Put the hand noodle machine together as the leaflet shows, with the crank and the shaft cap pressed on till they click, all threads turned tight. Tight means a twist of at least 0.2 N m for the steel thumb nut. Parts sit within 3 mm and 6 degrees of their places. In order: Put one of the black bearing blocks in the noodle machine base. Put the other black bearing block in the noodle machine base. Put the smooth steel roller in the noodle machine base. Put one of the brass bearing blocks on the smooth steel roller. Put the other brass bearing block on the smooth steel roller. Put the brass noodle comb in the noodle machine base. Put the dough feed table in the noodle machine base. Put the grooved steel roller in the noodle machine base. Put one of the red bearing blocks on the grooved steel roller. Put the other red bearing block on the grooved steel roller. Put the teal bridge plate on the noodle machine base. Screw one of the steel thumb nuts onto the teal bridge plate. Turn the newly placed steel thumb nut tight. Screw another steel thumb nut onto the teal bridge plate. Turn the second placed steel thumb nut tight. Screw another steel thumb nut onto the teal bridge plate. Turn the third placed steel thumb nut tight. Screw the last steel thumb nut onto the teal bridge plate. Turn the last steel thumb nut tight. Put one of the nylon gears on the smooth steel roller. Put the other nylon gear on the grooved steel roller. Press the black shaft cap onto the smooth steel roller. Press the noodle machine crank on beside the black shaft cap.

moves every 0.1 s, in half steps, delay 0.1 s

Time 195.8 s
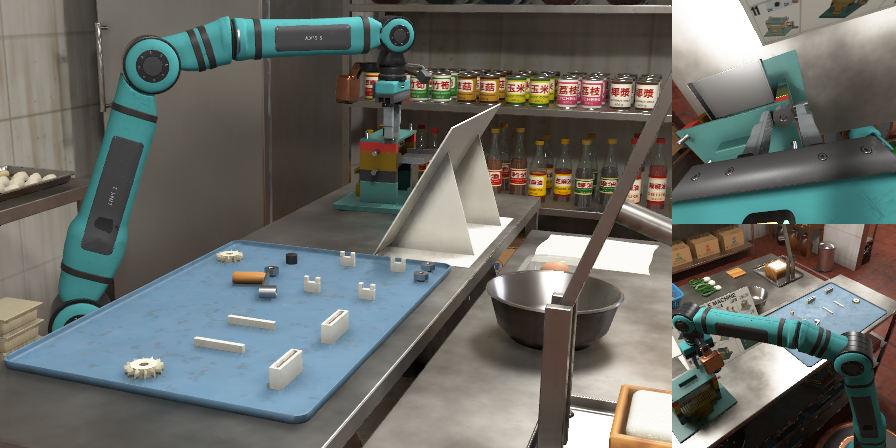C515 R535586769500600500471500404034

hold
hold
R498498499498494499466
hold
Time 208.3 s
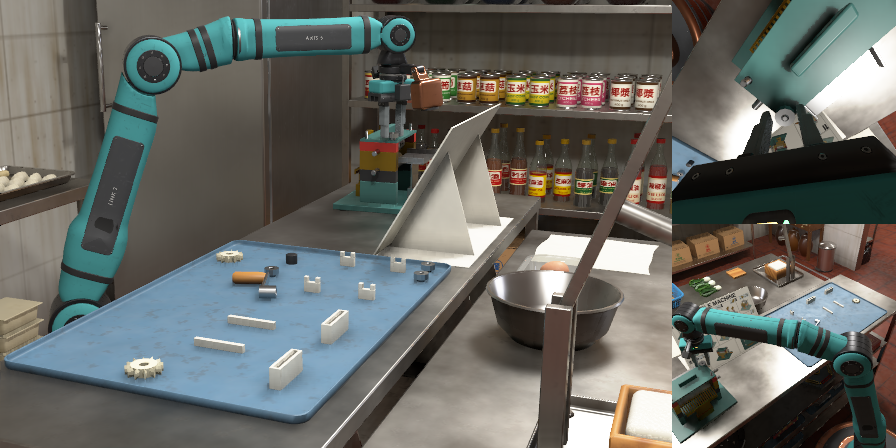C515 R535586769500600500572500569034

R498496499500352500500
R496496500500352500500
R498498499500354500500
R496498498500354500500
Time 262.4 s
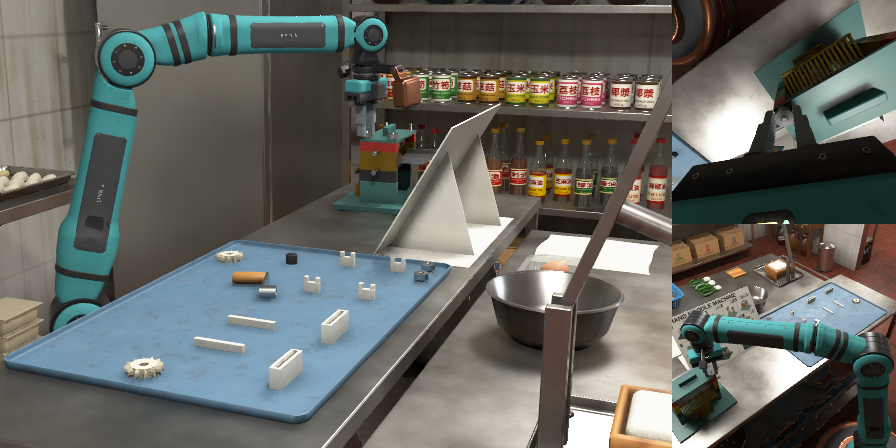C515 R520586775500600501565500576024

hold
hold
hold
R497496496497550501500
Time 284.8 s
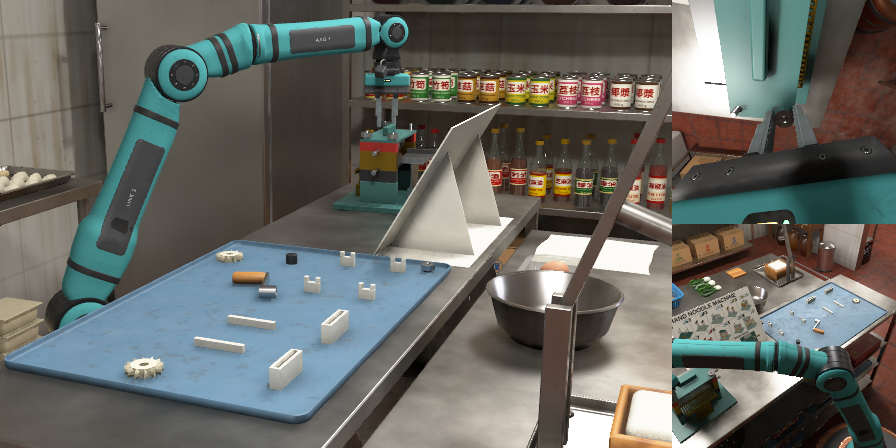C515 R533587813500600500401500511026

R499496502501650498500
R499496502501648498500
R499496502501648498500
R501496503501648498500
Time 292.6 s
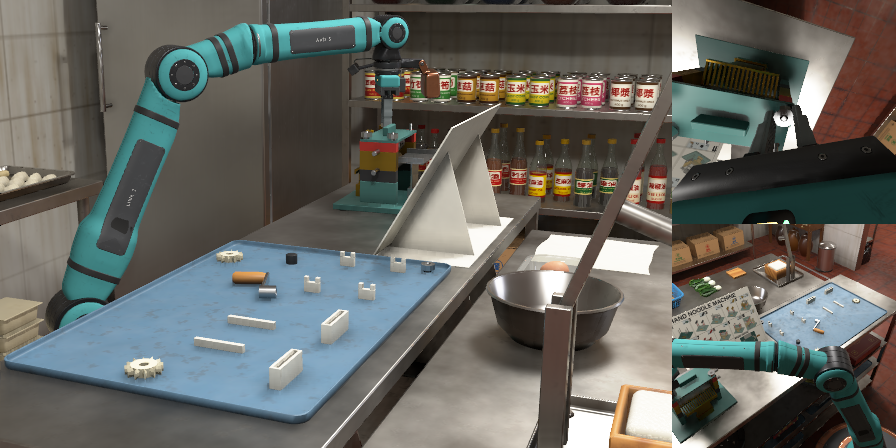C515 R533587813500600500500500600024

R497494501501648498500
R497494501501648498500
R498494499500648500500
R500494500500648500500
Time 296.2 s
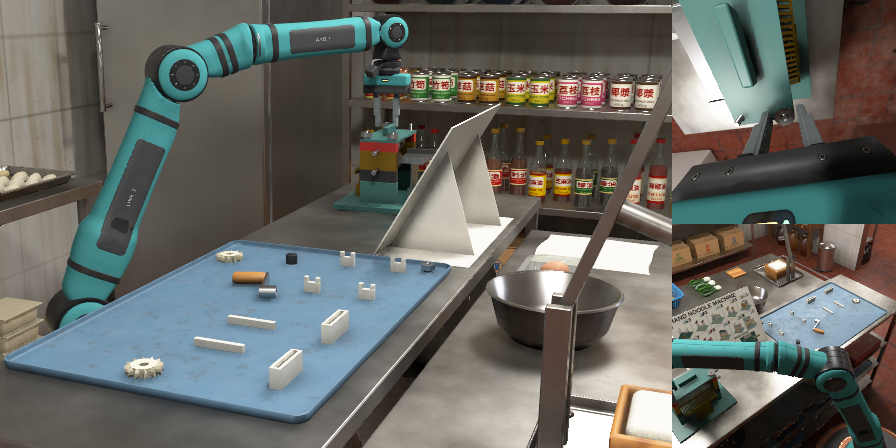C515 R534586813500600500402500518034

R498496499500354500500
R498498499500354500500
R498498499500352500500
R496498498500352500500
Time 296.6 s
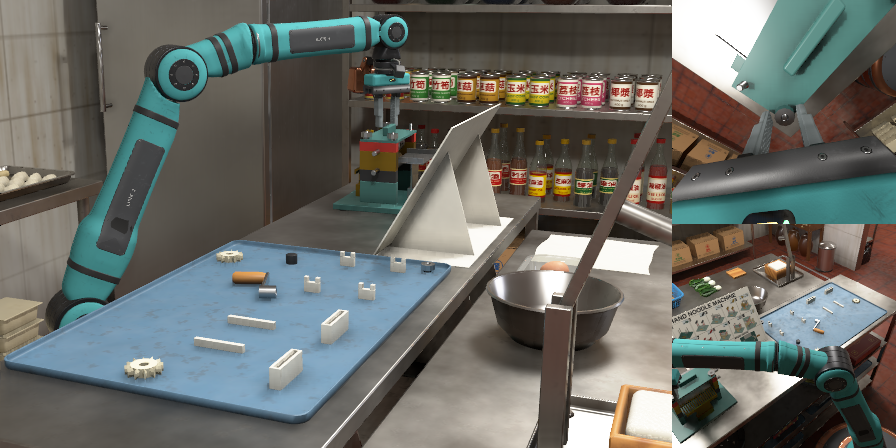C515 R534586813501600500421501439034

R496496500500352500500
R497496501498352499500
R497496501498360499500
R498498499498398499500
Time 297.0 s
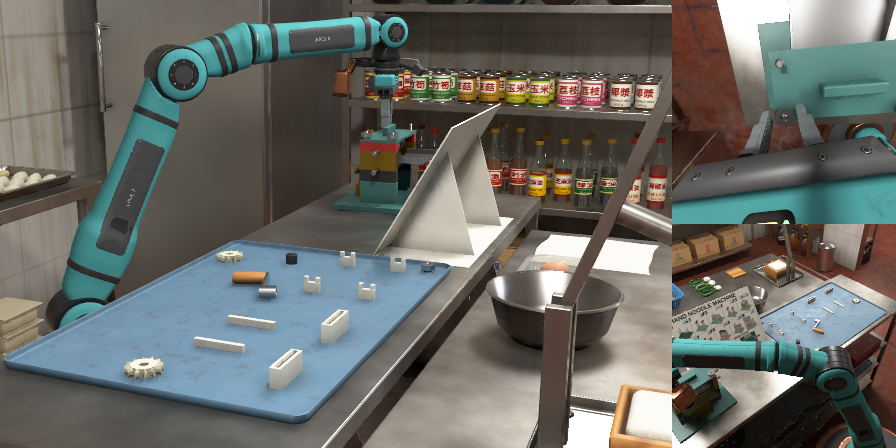C515 R534586813501600501492501400034

hold
R496496498500478500500
R496496498500494500466
hold
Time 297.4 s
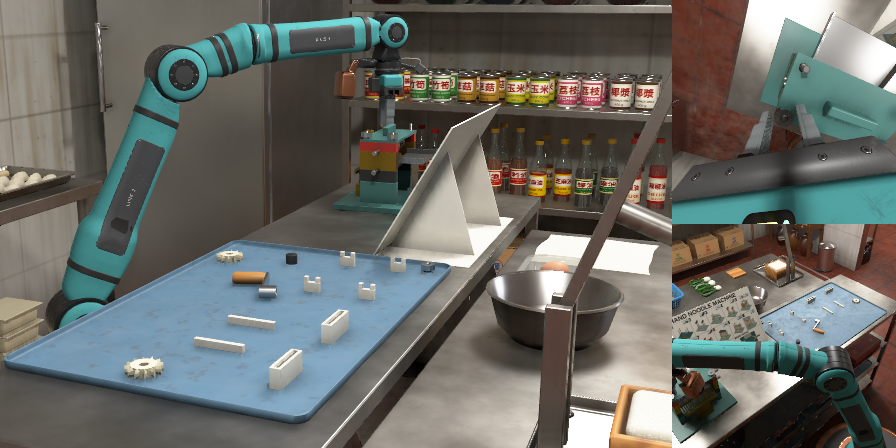C515 R534586813500600500526500403034

hold
hold
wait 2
R497496501500546500500
R497496501500592500500
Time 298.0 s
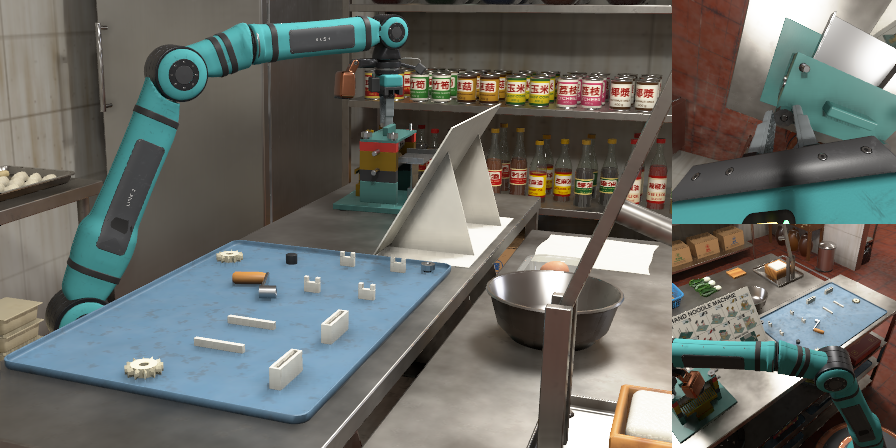C515 R534586813500600500526500404026

R497496501500630500500
R497496501500642500500
R497496501500646500500
R497496501502648501500
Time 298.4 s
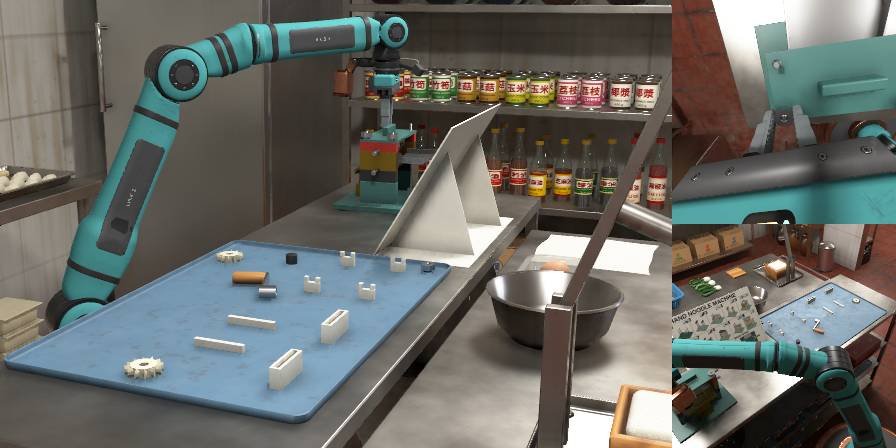C515 R534586813500600500468500405026

R497496501502648501500
R497496501503648499500
R497496501501648498500
R499496502501648498500
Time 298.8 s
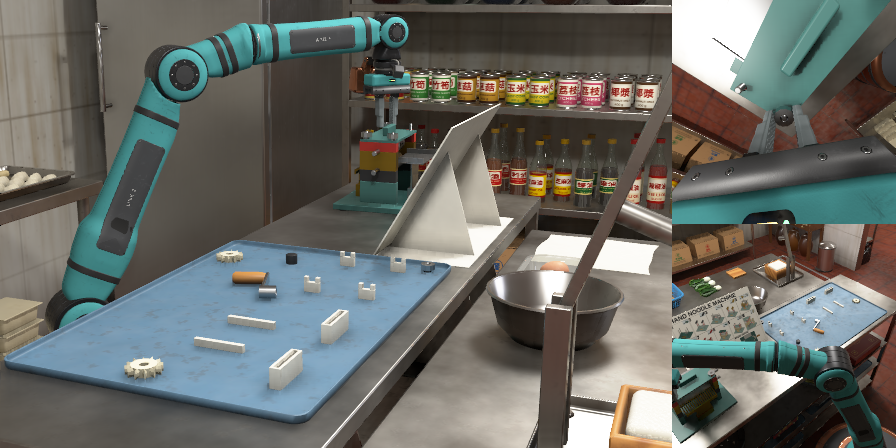C515 R533586813500600500408500460026

R499496502501648498500
R499496502501648498500
R499496502501650498500
R499496502501650498500
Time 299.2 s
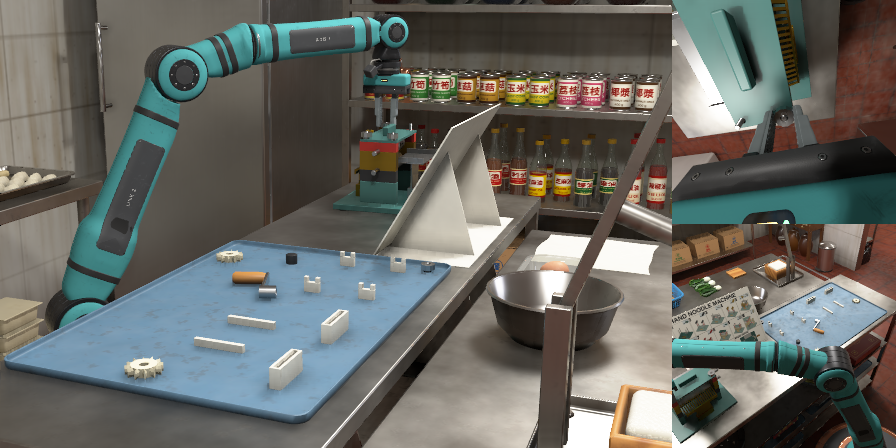C515 R533586813500600500409500541026

R499496502501648498500
R499496502501648498500
R500496500501648498500
R500496500501648498500
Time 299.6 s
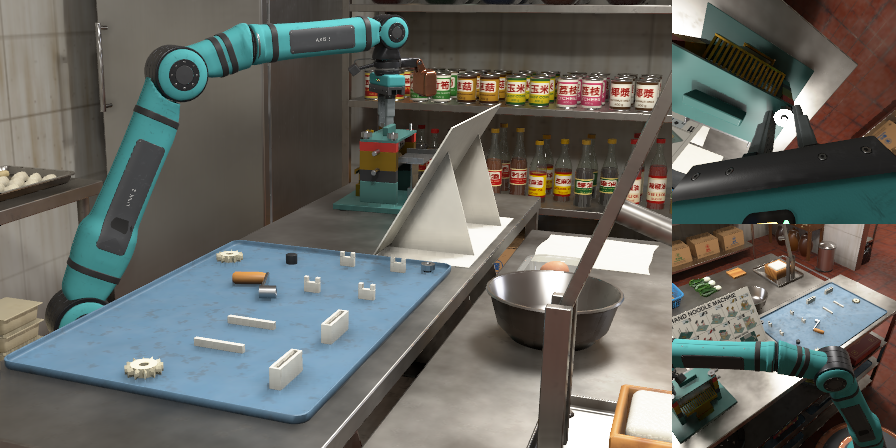C515 R533586813500600500469500595026

R500496500501648498500
R500496500501650498500
R500496500501650498500
R500496500500648500500
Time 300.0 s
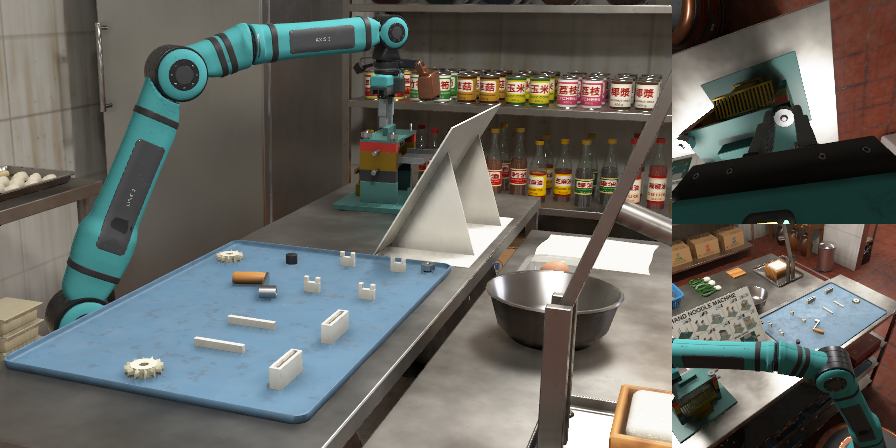C515 R533587813500600500550500587026

R500496500500648500500
R500496500500648500500
R500496500500648500500
R498496499500648500500
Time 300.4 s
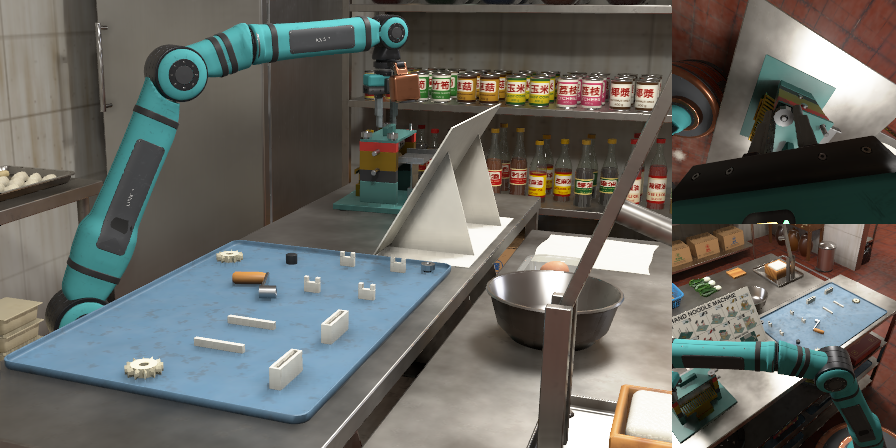C515 R533587813500600500598500521026

R498496499500648500500
R498494499500642500500
R498494499500602500500
R498494499500558500510
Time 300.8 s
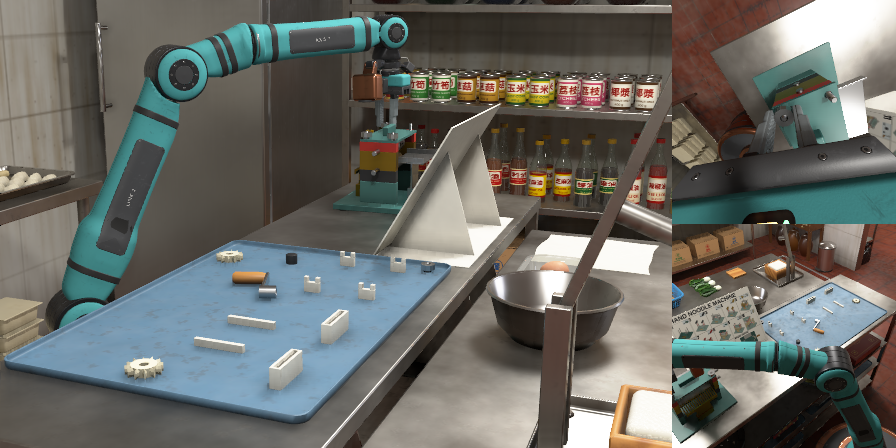C515 R533587813500600500581500442026

R498494499500522500508
hold
hold
R496498498500492500500
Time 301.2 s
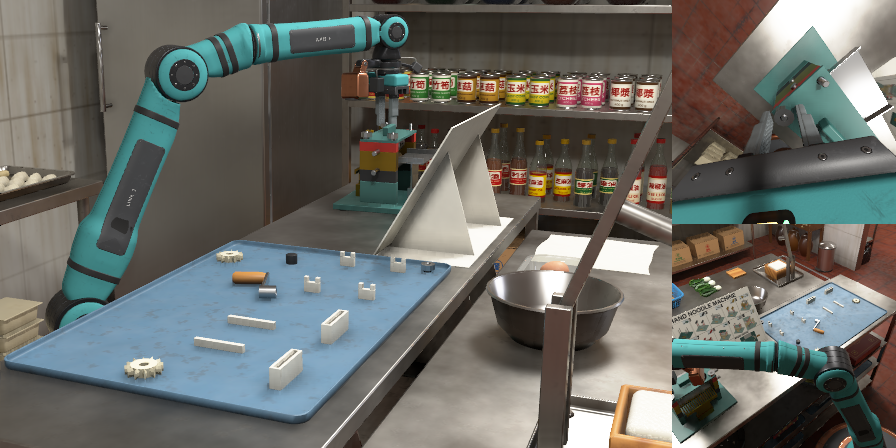C515 R534586813500600500564500424034

R496498498500456500500
R496496498500412500500
R498496499500380500500
R498496499500364500500
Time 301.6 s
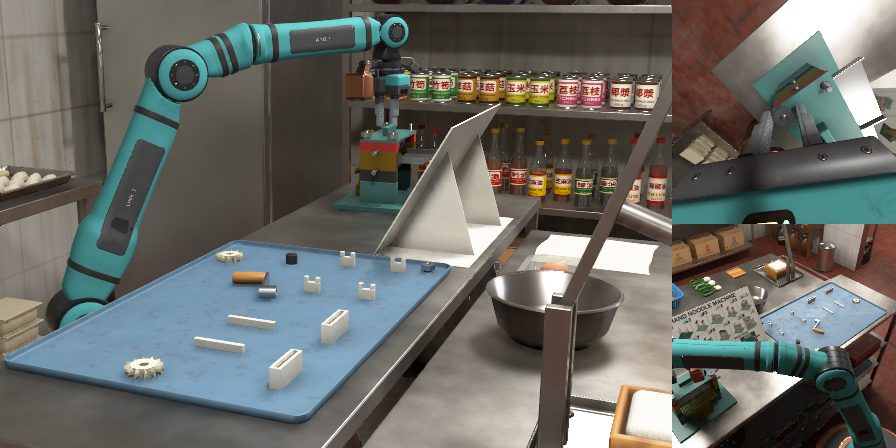C515 R534586813500600500578500438034

R497498501501358498500
R496496500501358498500
R496496500501358498500
R496496498499358497500
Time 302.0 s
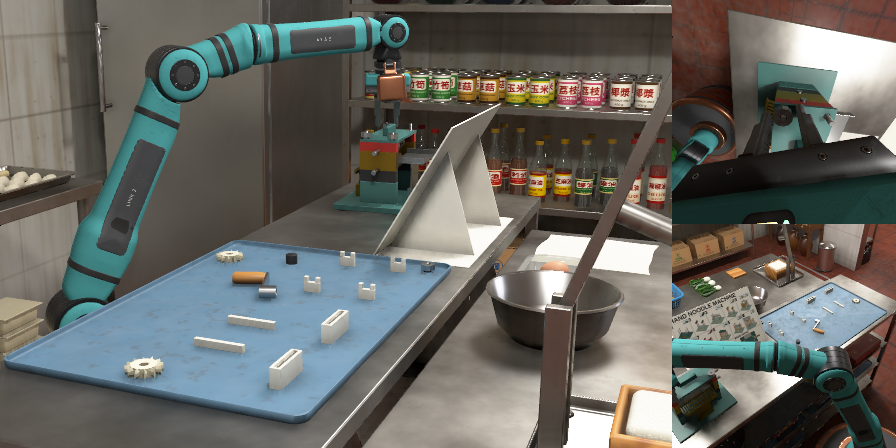C515 R534586813500600500599500511034

R498498499499356497500
R496498498498356499500
R496496498500356500500
R496496498500358500500
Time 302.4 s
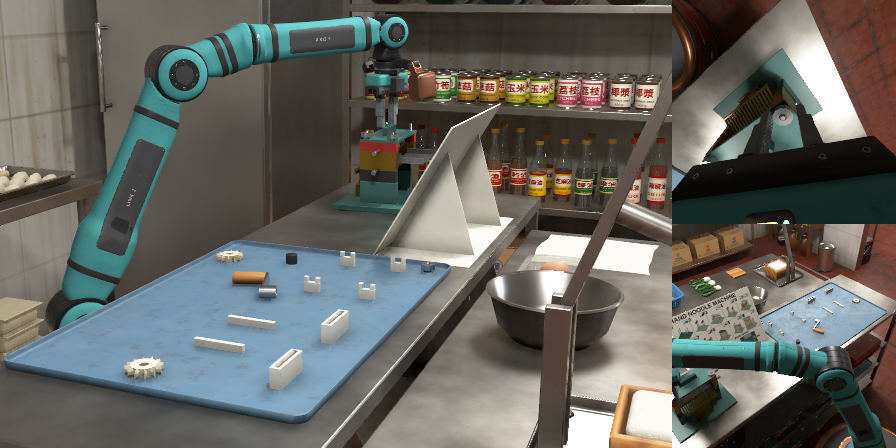C515 R534586813500600500561500579034

R498496499501358498500
R498496499501358498500
R498496499501358498500
R496498498500356500500
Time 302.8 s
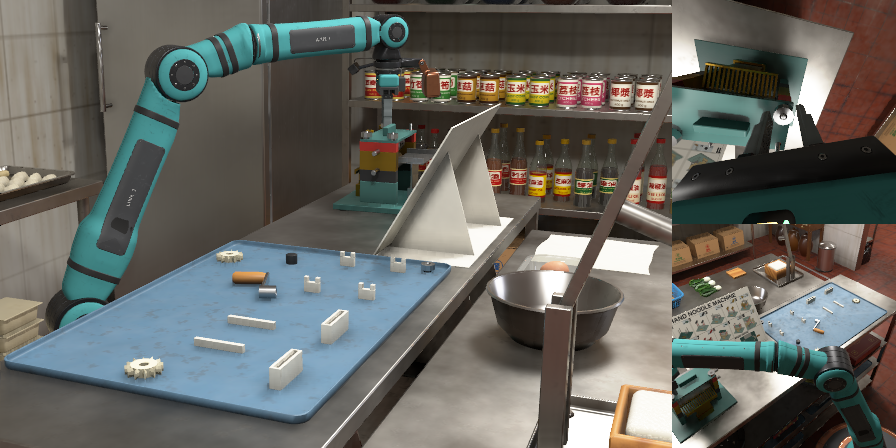C515 R534586813500600500485500599034

R496498498500356500500
R496498498500356500500
R498496499500358500500
R498496499500358500500
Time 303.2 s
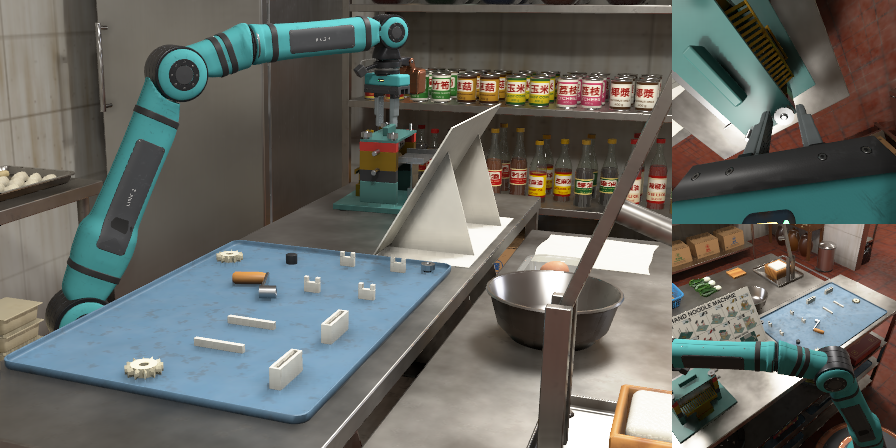C515 R534586813500600500418500557034

R498496499500358500500
R496496500500364500500
R496496500500402500500
R496498498500446500500
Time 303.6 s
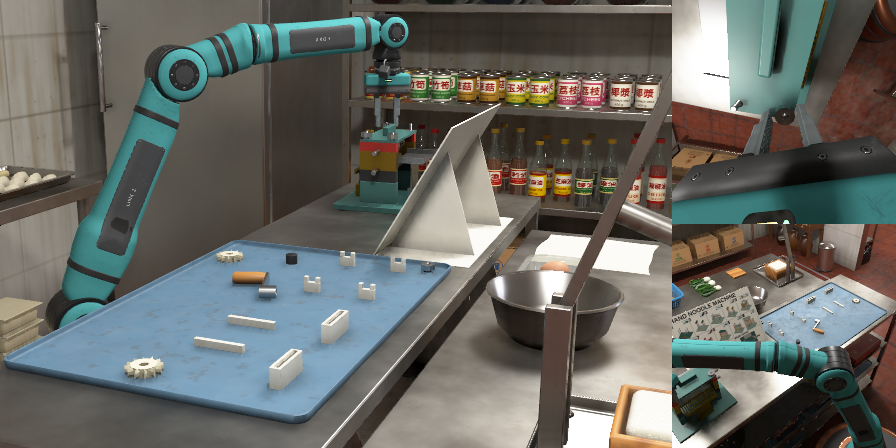C515 R534586813500600500402500481034

R498498499
R498498499500494500466
hold
hold
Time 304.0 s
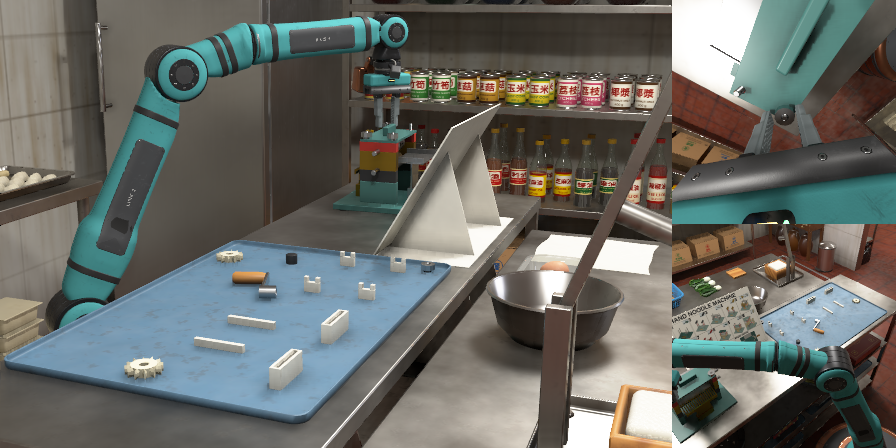C515 R533586813500600500409500459025

hold
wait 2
R498496499500546500500
R498496499500592500500
R498496499500628500500
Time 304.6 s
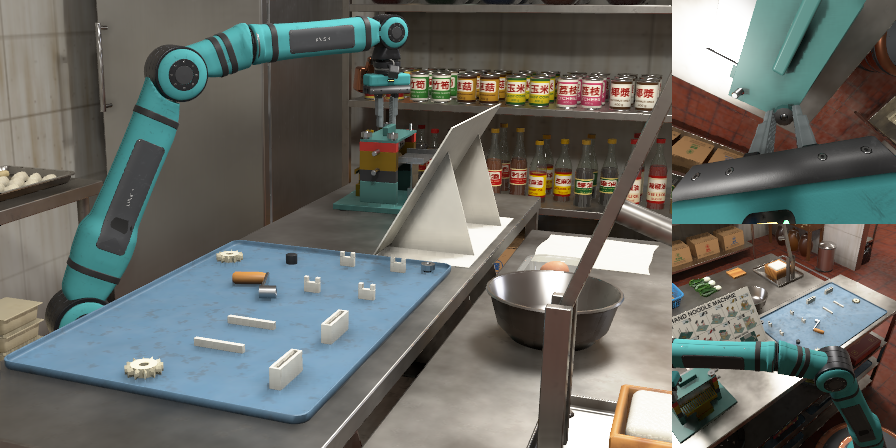C515 R533586813500600500405500469024

R498496499500642500500
R498496499500646500500
R498496499500648500500
R498496499500648500500
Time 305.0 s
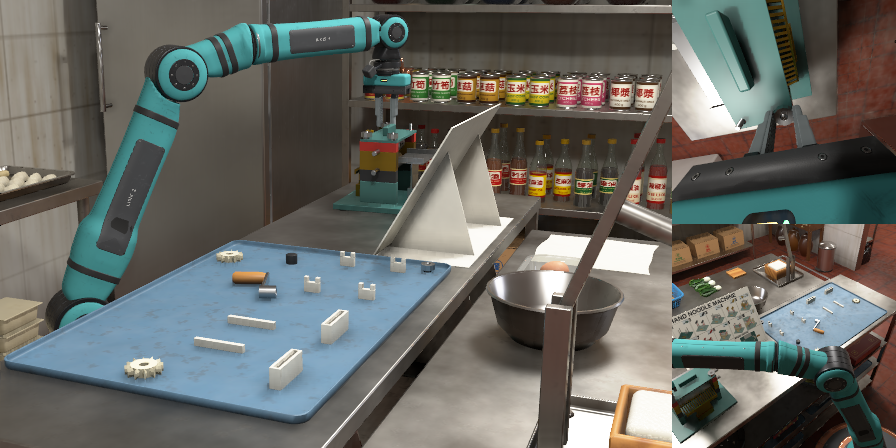C515 R533586813500600500410500545024

R498496499501648498500
R498496499501648498500
R498496499501646498500
R498496499501646498500
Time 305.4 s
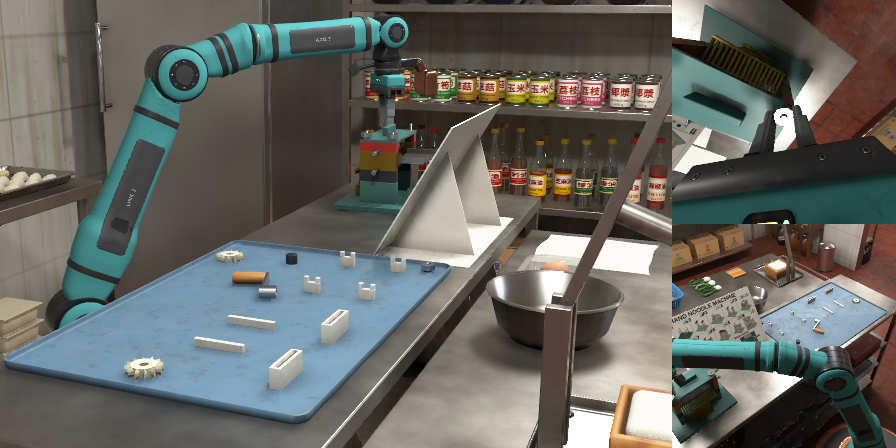C515 R533587813500600500473500596024

R498496499501646498500
R498496499500648500500
R497496501500640500500
R497496501500602500500
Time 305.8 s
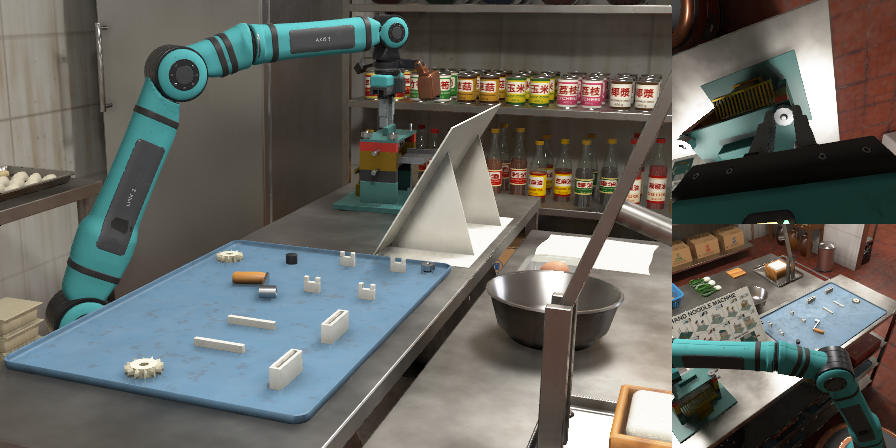C515 R533587813500600500551500586024

R497496501500560500500
hold
hold
hold
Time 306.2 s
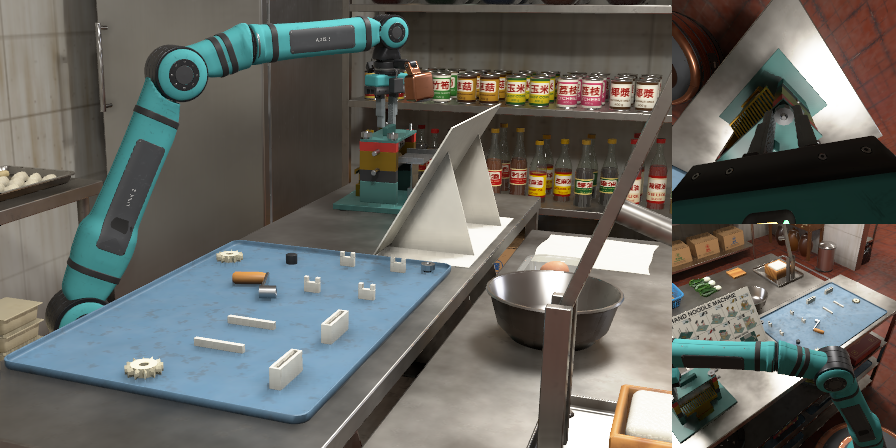C515 R533587813500600500577500563026

hold
R497496501501500498510
R497496501501500498509
hold
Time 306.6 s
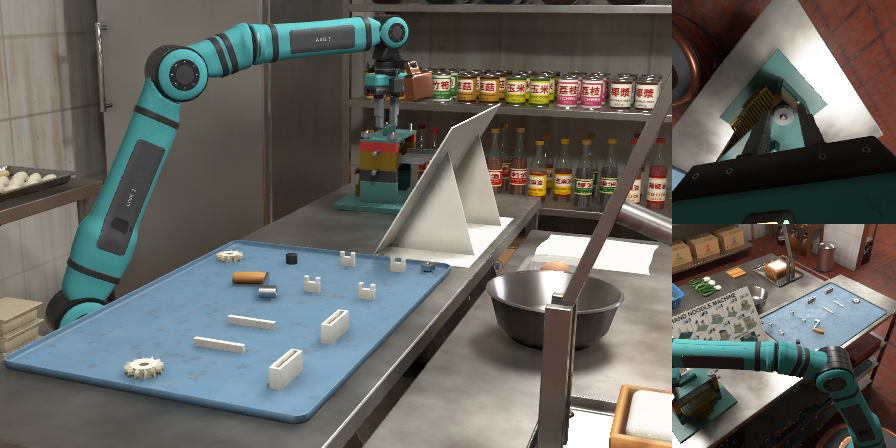C515 R534587813500600500578500563036

hold
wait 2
R496474498
R493454492500504500500
R474442464501514498500
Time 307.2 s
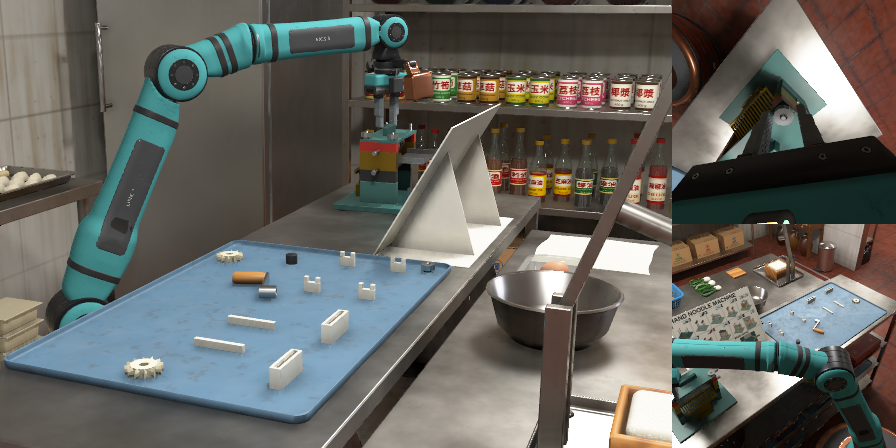C515 R533586813501600500578499563035

R450446431505524496500
R425460398507534495500
R412474378508542493500
R412486366508546493500
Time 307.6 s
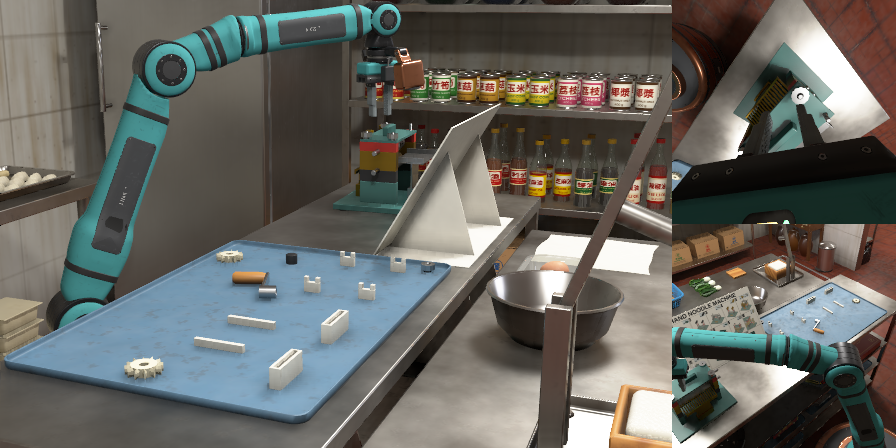C515 R527578804502600502584497554035

R415494359508548493500
R422494354510548494500
R430494349510548494500
R440494345510548494500
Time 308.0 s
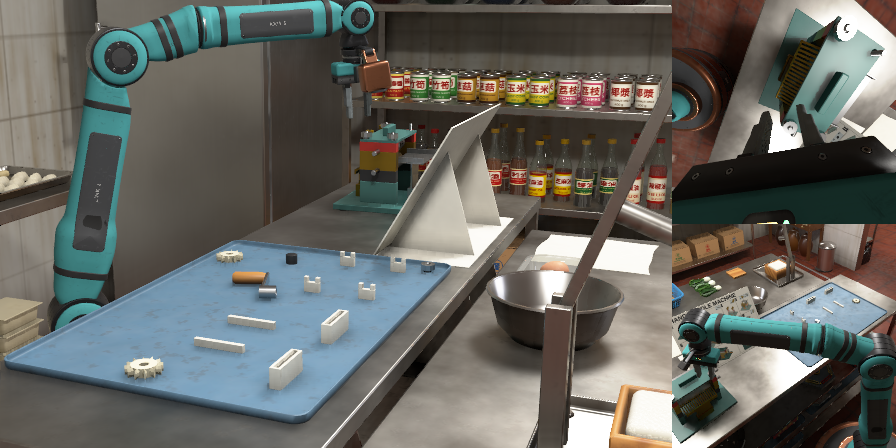C515 R514577782507600506595491530035

R449494341510548494500
R462494338512548495500
R475494336512548495500
R489494334513546497500
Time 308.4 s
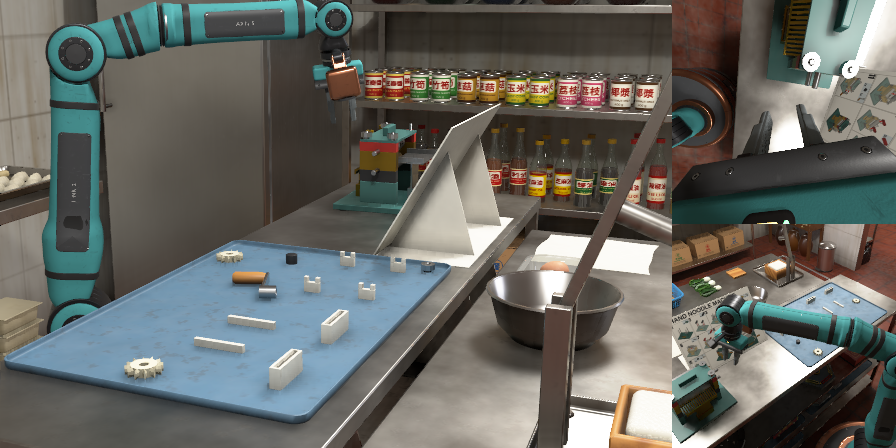C515 R506576757512599511599487502035

R502494335513544497500
R516494335513542497500
R526494336513540497500
R540496336510538498500
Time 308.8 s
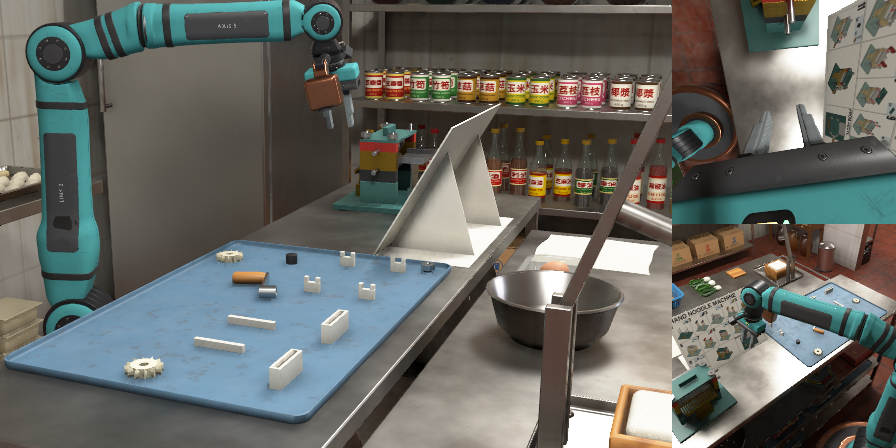C515 R505575730517597515596487476035

R551496340510538498500
R563496343510536498500
R570494347512534499500
R576496348512532499500
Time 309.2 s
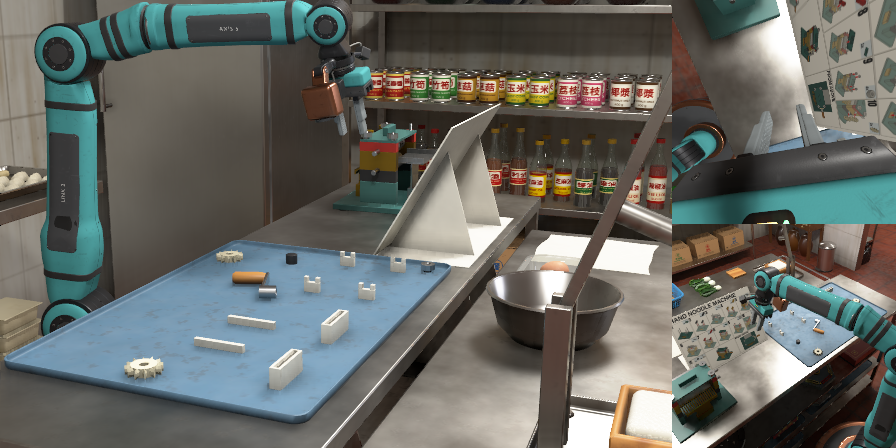C515 R513575705521596517589488455035

R578496349512530499500
R580496350511530501500
R577496351511530501500
R578502354512530499500
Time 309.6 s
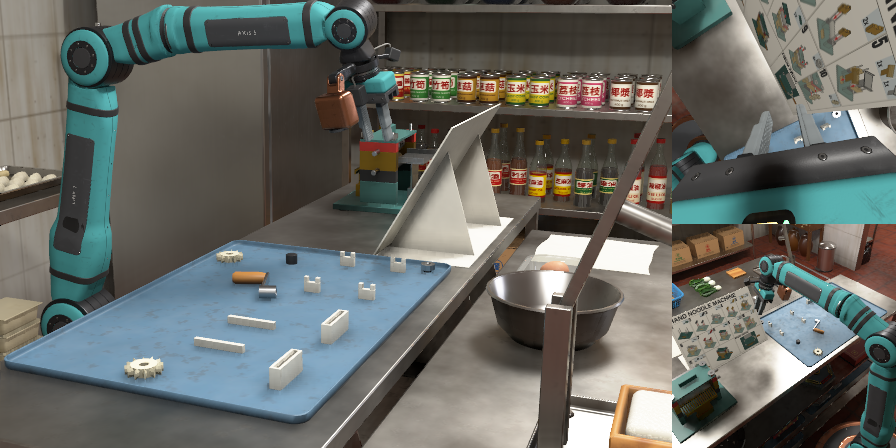C515 R526574680524595520580492440035

R574510356512530499500
R568532369512526499500
R560556385509524500500
R545584413507518499500
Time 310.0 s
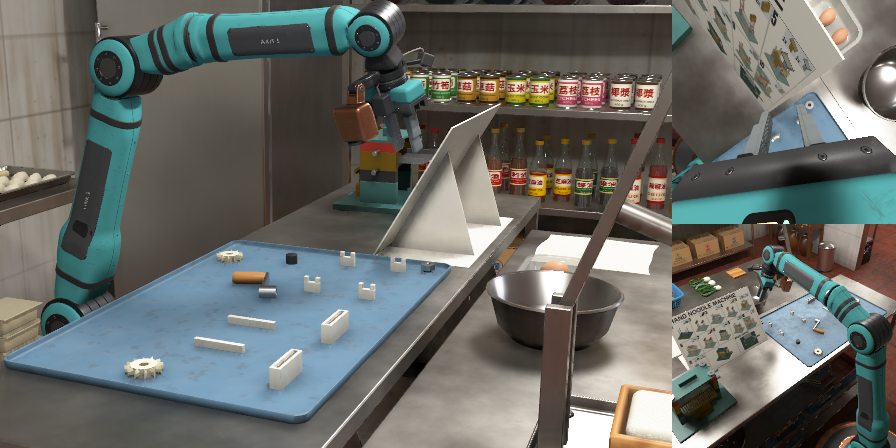C515 R538576657527593522569497427035

R531602440504512500500
R517612466503508499500
R509616482
R503616495
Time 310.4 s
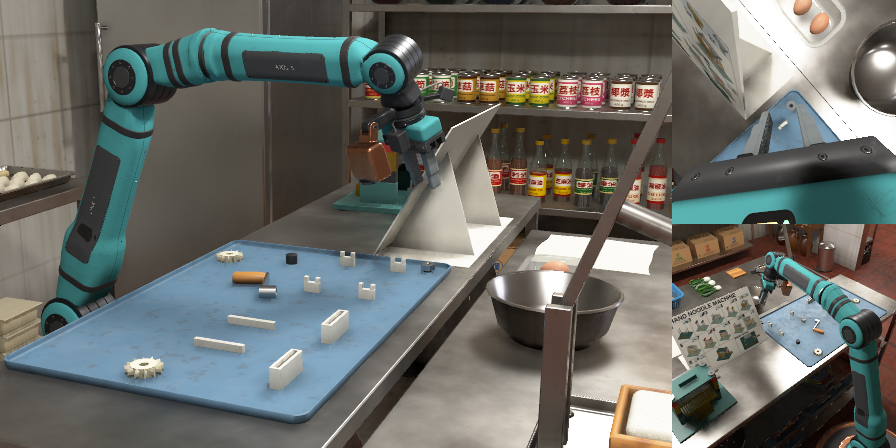C515 R545592645529593524563500422035

R498612499
R497598501
R497576501
R497548501
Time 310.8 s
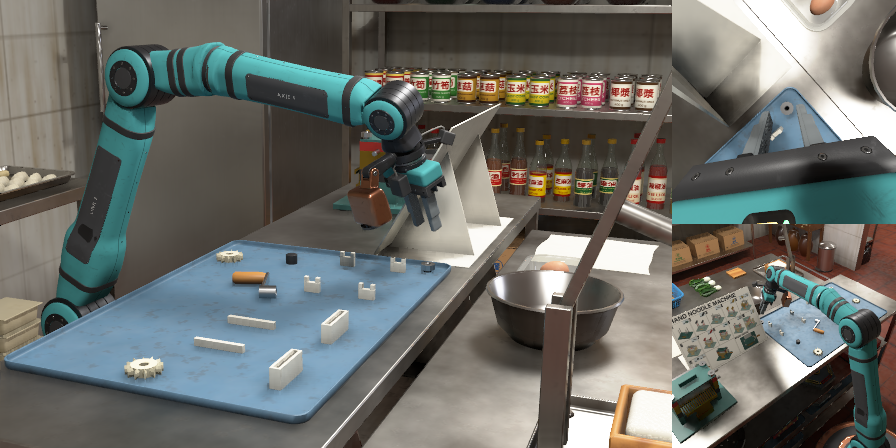C515 R545610644530593524562500421035

hold
hold
hold
hold
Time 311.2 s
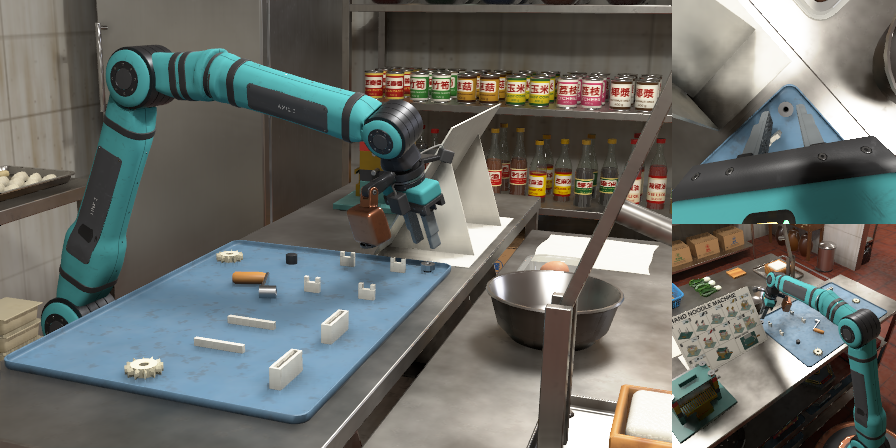C515 R545616644530593523562500421035

hold
hold
R501498503
hold
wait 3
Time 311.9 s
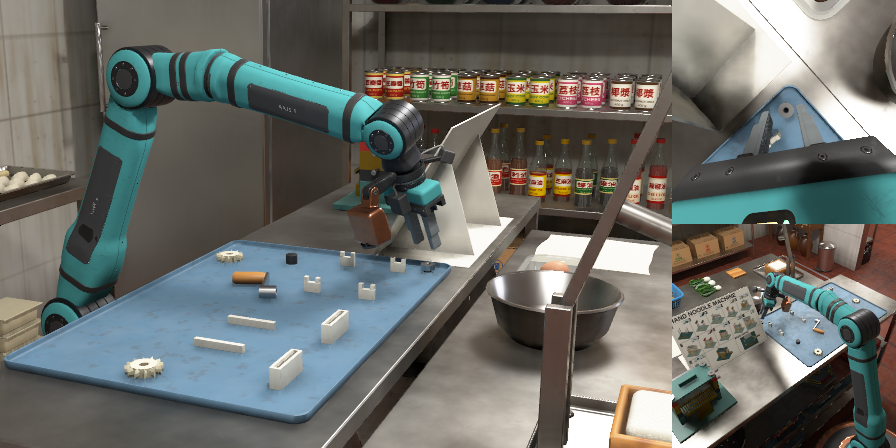C515 R545617644530593523562500421035

R500512504
R500528504
R503544504
R501550503
R502546501
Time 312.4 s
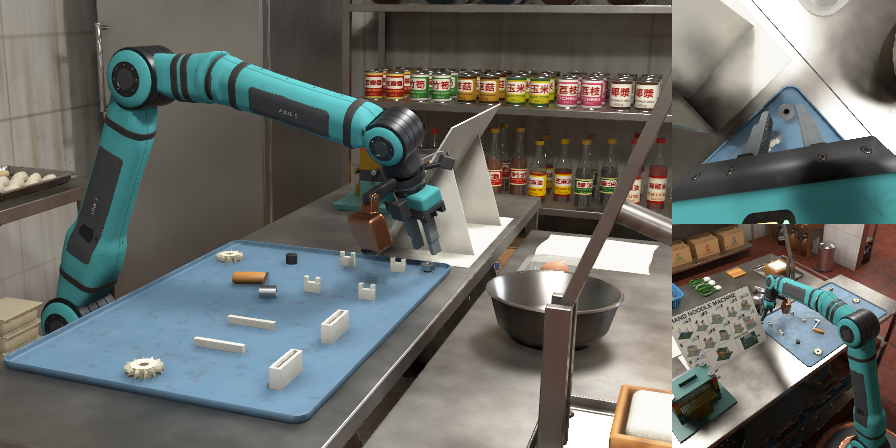C515 R546621645529593523562500421035

R499538502
hold
R497508501
hold
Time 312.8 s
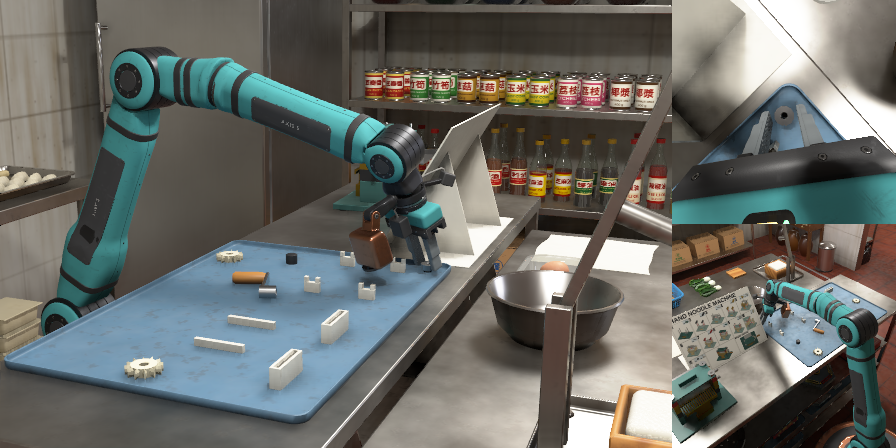C515 R546627645530593523562500421035

R497500501500500500465
hold
hold
hold
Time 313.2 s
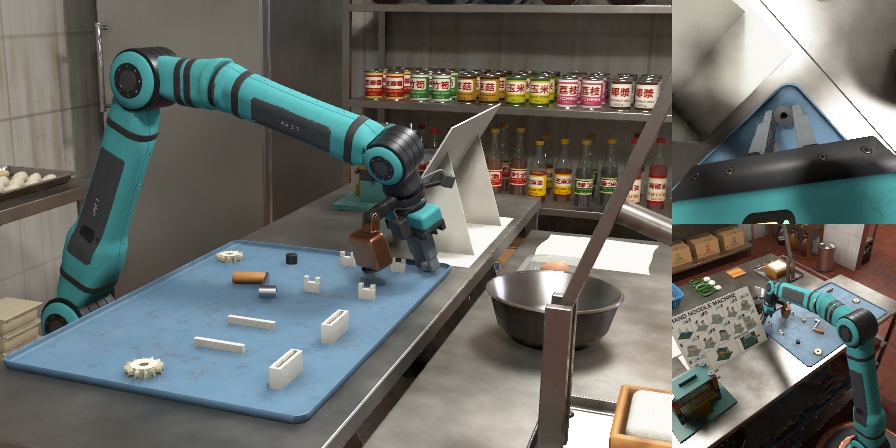C515 R546628645530593523562500421024

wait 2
R499478502
R499454502
R497418501
R497392501
